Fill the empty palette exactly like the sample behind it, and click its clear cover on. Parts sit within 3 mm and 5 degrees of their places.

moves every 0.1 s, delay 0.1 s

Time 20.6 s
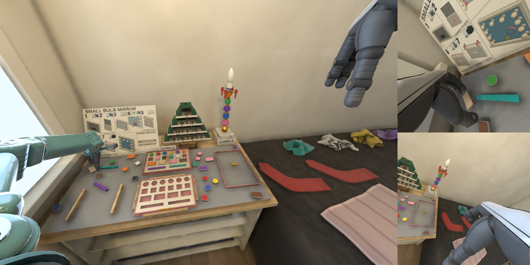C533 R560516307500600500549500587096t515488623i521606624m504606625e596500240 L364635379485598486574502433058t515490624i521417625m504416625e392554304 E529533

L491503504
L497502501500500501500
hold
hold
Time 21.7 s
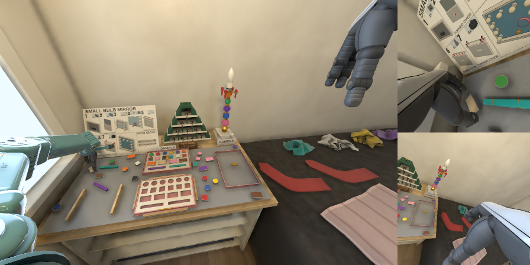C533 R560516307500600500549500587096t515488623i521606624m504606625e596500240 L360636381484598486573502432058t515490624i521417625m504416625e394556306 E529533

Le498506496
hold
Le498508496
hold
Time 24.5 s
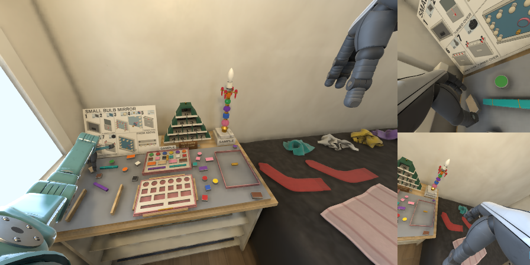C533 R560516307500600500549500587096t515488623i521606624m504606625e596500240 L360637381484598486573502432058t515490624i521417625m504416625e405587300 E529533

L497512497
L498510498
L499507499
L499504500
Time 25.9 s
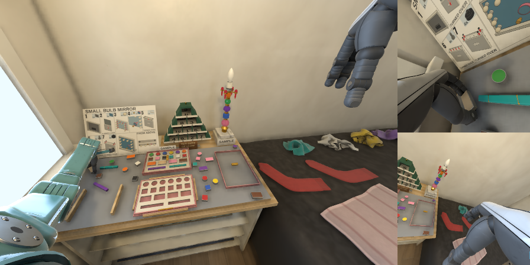C533 R560516307500600500549500587096t515488623i521606624m504606625e596500240 L359642380484598486575502433047t515485624i521423625m504422625e406588301 E529533

Lt500496500i500505500m500505500
L500499500t500501500i500499500m500501500
L501492501t500495500i500502500
L503484502t501490498i500505499m500502499
L505480500t501486498i500508499m500503499
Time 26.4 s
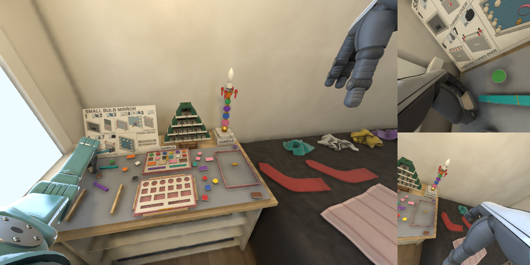C533 R560516307500600499549500587096t515488623i521606624m504606625e596500240 L360641380484598486575502433044t515484625i521425625m504425625e406587301 E529533

L508481496m500504499
L515485485t500487498i499510498m500506499
L523490472
L529494459500501499500
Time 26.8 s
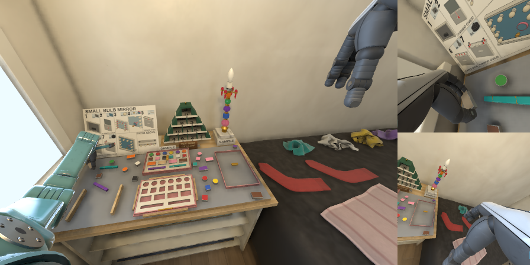C533 R560516307500600499549501587096t515488623i521606624m504606625e596500240 L365633376484598486574503433041t515482624i521426625m504425625e403592292 E529533

L534497451t501487498
L536501446
L536505445
L535511445
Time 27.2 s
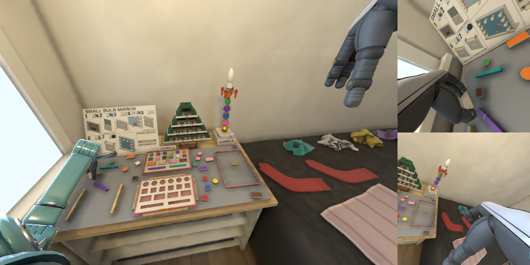C533 R560516307500600499549501587096t515488623i521606624m504606625e596500240 L377632359484598487574503432041t515482624i521426625m504426625e403601277 E529533

L533515446
L529517452499500500500
L524516461e509506462
L516512475
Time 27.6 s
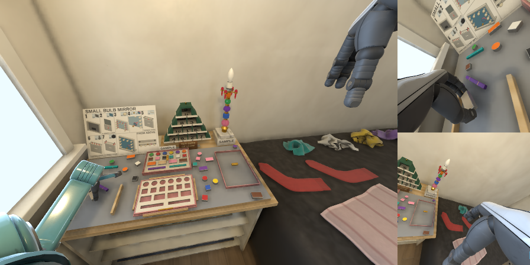C533 R560516307500600499549501587096t515488623i521606624m504606625e596500240 L391637337484598487574503432041t515482624i521426625m504426625e407608256 E529533

L508507487
L502507495
L499508498
L499505499
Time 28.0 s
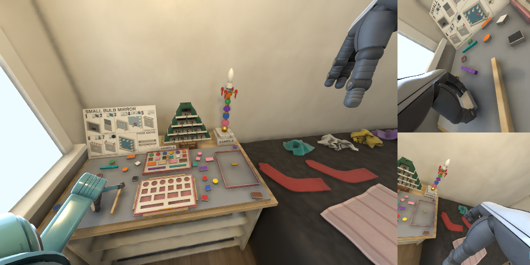C533 R560516307500600500549500587096t515488623i521606624m504606625e596500240 L395641329484598486573503432041t515482624i521426625m504426625e409609248 E529533

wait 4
Lt500493499i500504499m500502499
Lt500501500i500501500m500501500
Li500499500m500499500
Lt500501500i500498500m500498500
Lt500501500i500497500m500497500
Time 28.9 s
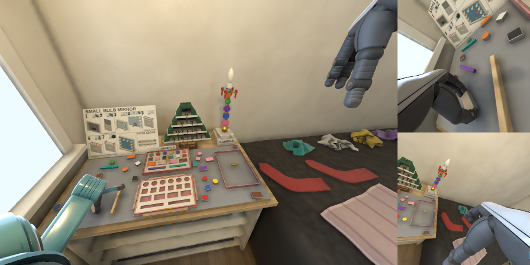C533 R560516307500600500549500587096t515488623i521606624m504606625e596500240 L395642329484598486574502432044t515484624i521426625m504425625e409609248 E529533

L500498501t500502500i500497500m500497500
L501493501t500508500i500492500m500492500
L502489501t500508500i500491500m500491500
L502490501
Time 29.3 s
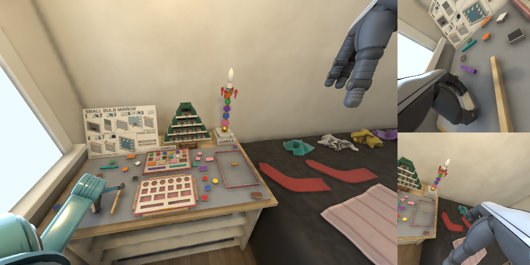C533 R560516307500600500549500587096t515488623i521606624m504606625e596500240 L395641329484598486574502432050t515487624i521421625m504421625e409609248 E529533

L501493501
L500494501501500498500
L499495499503500496500
L498497497507500493500
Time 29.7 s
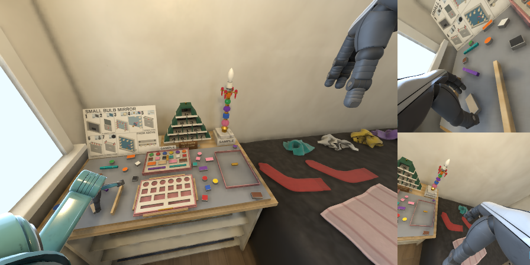C533 R560516307500600500549500587096t515488623i521606624m504606625e596500240 L396637330485598487574502432063t515493624i521414625m504414625e409609249 E529533

L497498496510500491500
L497498497509500492500
L498499498506500495500
L499500499503500497500
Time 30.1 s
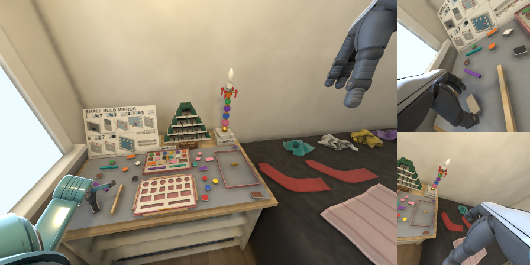C533 R560516307500600500549500587096t515488623i521606624m504606625e596500240 L395636329496600498574502432064t515493624i521414625m504414625e411609243 E529533

hold
hold
hold
hold
L501510500t500494500i500506500m500505500
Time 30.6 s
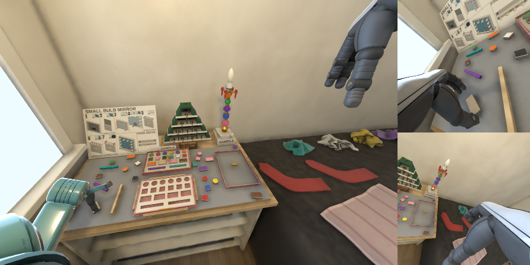C533 R560516307500600500549500587096t515488623i521606624m504606625e596500240 L395636329499600501574502432064t515493624i521414625m504414625e411609241 E529533

L502518500
L502515500t500494500m500505500
L500507500501500501500t500495500i500505500m500505500
Lt500496500i500505500m500505500
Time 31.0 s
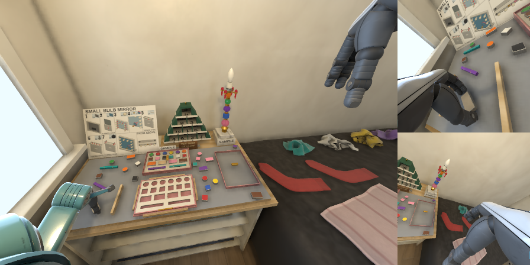C533 R560516307500600500549500587096t515488623i521606624m504606625e596500240 L395641329499600501574502433053t515487624i521420625m504419625e413610240 E529533

Lt500496500i500505500m500505500
Lt500496500i500505500m500505500
L500499500t500496500i500505500m500505500
L500492500t500501500i500499500m500505500
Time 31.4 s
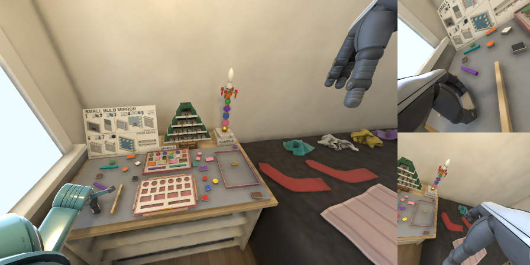C533 R560516307500600500549500587096t515488623i521606624m504606625e596500240 L395642329498600502574502433044t515484625i521425625m504425625e414610239 E529533

L500484500500501500500t500495500i500502500m500501500e491497503
L502481500500502500500t501490498i500505499m500501499e490495504
L506482501499505499500t501484498i500508499m500502499
L514486502499514499500t501486498m500504499
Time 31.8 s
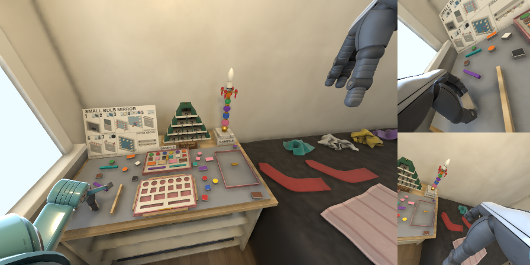C533 R560516307500600499549500587096t515488623i521606624m504606625e596500240 L396635329498600502572502431042t515483624i521426625m504425626e411609240 E529533

L522490503499523499500t500486498i500510499m500506499
L530494505499531499500i500510498
L536497506499536498500
L539498507499539498500
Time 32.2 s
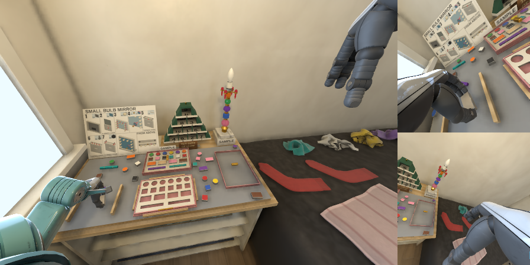C533 R560516307500600500549500587096t515488623i521606624m504606625e596500240 L406632330500600500543500410041t515482625i521426626m504425626e406605239 E529533

L539499507498541498500
L539500507498541498500
L540500507499541498500
L540500507499540498500
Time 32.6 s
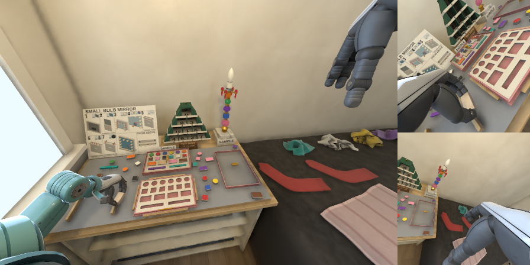C533 R560516307500600500549500587096t515488623i521606624m504606625e596500240 L425631333501600497477497403041t515482625i521426625m504426626e394596245 E529533

L540501507498540498500
L540502507498541497500
L540503507498541497500
L540505507498540498500
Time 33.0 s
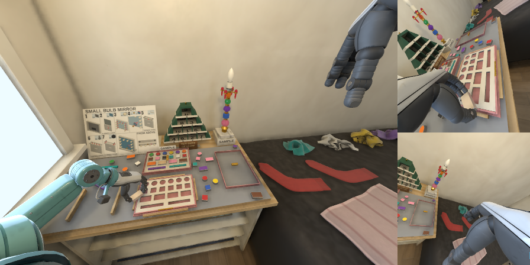C533 R560516307500600500549500587096t515488623i521606624m504606625e596500240 L440632336501600494432496427041t515482625i521426625m504426626e388590257 E529533

L539507507499539498500
L534508507499534498500e512496546
L527507506499527498500
L517505503499518499500
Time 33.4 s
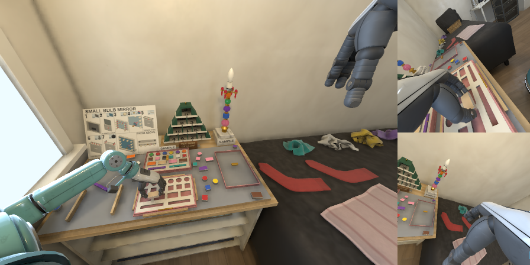C533 R560516307500600500549500587096t515488623i521606624m504606625e596500240 L455635338499600491404496471041t515482625i521426625m504426626e390585279 E529533

L509503502500510499500
hold
L501500500
hold
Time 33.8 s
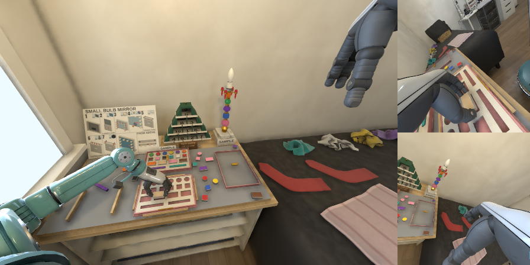C533 R560516307500600500549500587096t515488623i521606624m504606625e596500240 L459636339499600491401498484041t515482625i521426625m504426626e393586285 E529533

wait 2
L500503500500499501500
L499506499500498501500
L499506499
L500504500
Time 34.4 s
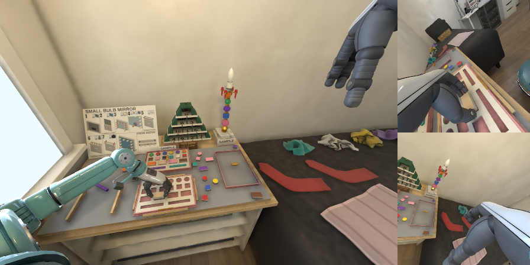C533 R560516307500600500549500587096t515488623i521606624m504606625e596500240 L459637339498600491402497483041t515482625i521426625m504426626e393587285 E529533

L502502502
L503501503501500499500
L501502501505500498500
L499502498509500497500
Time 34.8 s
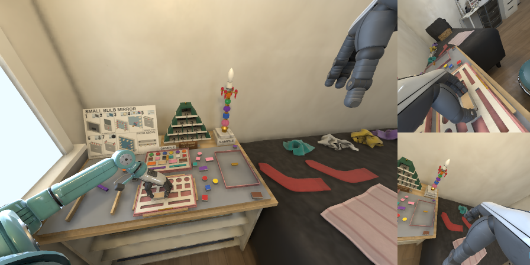C533 R560516307500600500549500587096t515488623i521606624m504606625e596500240 L459639339499600492402497483041t515482625i521427625m504426626e394587285 E529533

L499502497507500498500
L500500499503500499500t502486497
hold
L500500500
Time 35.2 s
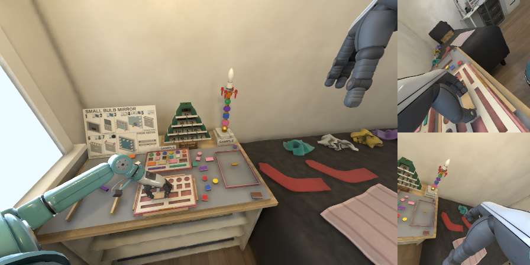C533 R560516307500600500549500587096t515488623i521606624m504606625e596500240 L459639339502600501402502482041t515482625i521427625m504426626e392588280 E529533

Lt501489499i499506499m501504499
Lt500496500i500502500m500501500
Lt500501500i500499500m500499500
Lt500501500i500499500m500498500
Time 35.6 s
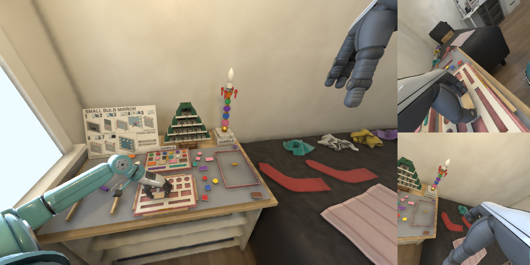C533 R560516307500600500549500587096t515488623i521606624m504606625e596500240 L459639339502600501402502482042t516483625i521426625m504426626e392588280 E529533

Lt500502500i500498500m500498500
Lt500502500i500498500m500497500
L500498500t500504500i500495500m500495500
L500493500t500503500
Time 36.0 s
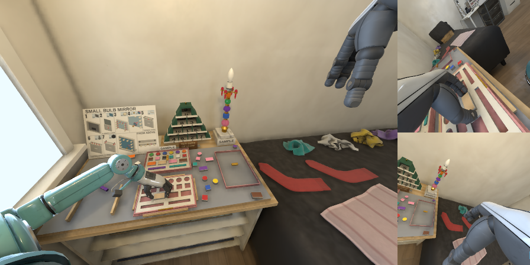C533 R560516307500600500549500587096t515488623i521606624m504606625e596500240 L459639339502600500402502482046t516485625i521424625m504423626e392588280 E529533

L499489500
L496489500500498500500
L491491499501496501500
L477492497502490503500t500499500
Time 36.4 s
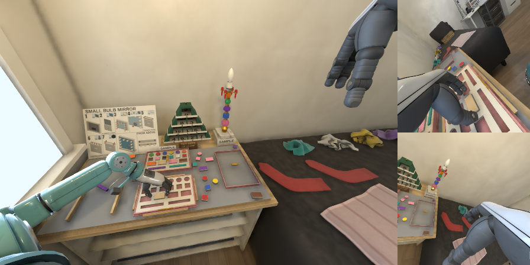C533 R560516307500600500549500587096t515488623i521606624m504606625e596500240 L458635339502600501402502481053t515488625i521420625m504419626e391587280 E529533

L462492495503482505500
L447494494505475507500
L437496493506471508500
L432498492506469509500e499506444
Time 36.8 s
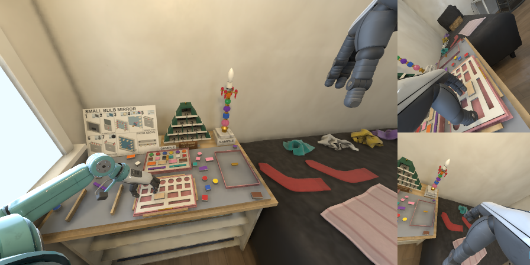C533 R560516307500600499549501587096t515488623i521606624m504606625e596500240 L443632337495600505409497459053t515487625i521420625m504419626e385584267 E529533

L431499493506468510500e505508449
L431500493506468510500
L431501493506468510500
L431503493506468510500
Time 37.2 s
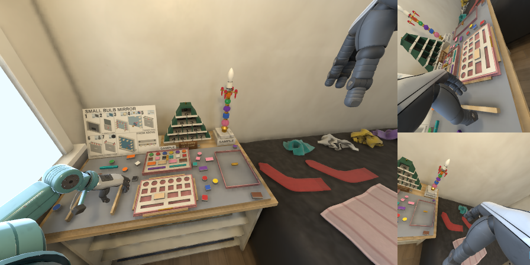C533 R560516307500600499549501587096t515488623i521606624m504606625e596500240 L414631334479597508438493422052t515487625i521420625m504419626e386586245 E529533

L430504493506468509500
L429507493506468509500
L430510494506469509500
L438511495506473509500
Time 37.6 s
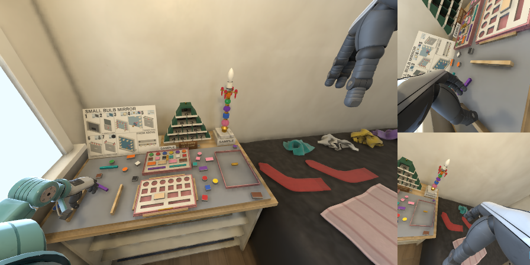C533 R560516307500600500549500587096t515488623i521606624m504606625e596500240 L383632331464593503480495402052t515487625i521420625m504419626e392591235 E529533

L449510496505479507500
L468508498503486504500
L484506499501492503500
L494503500
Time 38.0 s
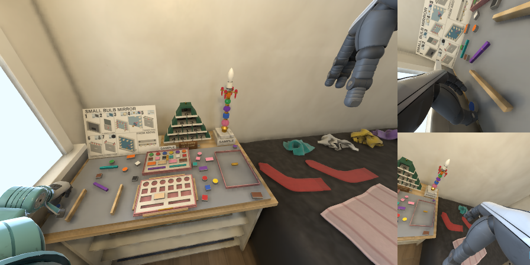C533 R560516307500600500549500587096t515488623i521606624m504606625e596500240 L361636328456590496512502401052t515487625i521420625m504419626e396596236 E529533

hold
hold
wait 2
L495511501t500495500i500505500m500506500
L490519501
